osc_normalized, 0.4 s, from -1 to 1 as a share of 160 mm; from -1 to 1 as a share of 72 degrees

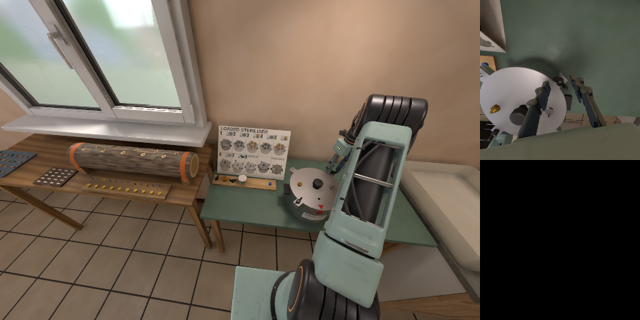R 586 -274 187, 0 0 -100, 32 -95 0, 51. Base. Camera 0 144 798, 70 7 -71, 11 -99 0

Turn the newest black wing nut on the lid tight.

[0.000, -0.004, 0.000, -0.002, -0.001, 0.716, 0.27, 0.000, 0.000, 0.000]
